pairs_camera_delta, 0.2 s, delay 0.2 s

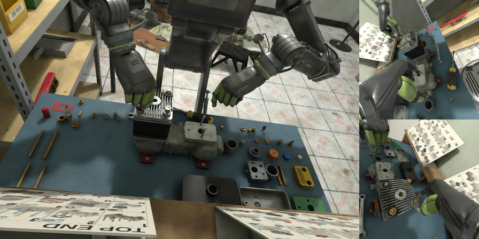R -101 -42 600, -18 64 74, 66 64 -39, 0, tips 14 36 124, 16 59 125, 7 45 63, -10 42 56, -22 42 51. L 144 -53 728, -18 64 74, 94 -12 32, 39, tips 15 -10 124, 15 -84 125, 7 -43 74, -10 -40 66, -21 -39 60. Base. Camera 662, 18 -65 -74

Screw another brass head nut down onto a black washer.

R: position x=+0 y=-1 z=+1 rotation rx=-7.1 ry=+25.1 rz=+29.7 grip=-1 thumb thumb_x=+4 thumb_y=+17 thumb_z=-6 index index_x=+3 index_y=-15 index_z=-6 middle middle_x=+0 middle_y=+0 middle_z=+0 ring ring_x=+0 ring_y=+1 ring_z=-1 little little_x=+1 little_y=-1 little_z=+1 | L: position x=+0 y=+0 z=+0 thumb thumb_x=+0 thumb_y=+1 thumb_z=+1 index index_x=+0 index_y=+0 index_z=+0 middle middle_x=+0 middle_y=+0 middle_z=-1 ring ring_x=+0 ring_y=+0 ring_z=-1 little little_x=+0 little_y=+0 little_z=+0 | base forward=+0 left=+0 turn_left=+0.0
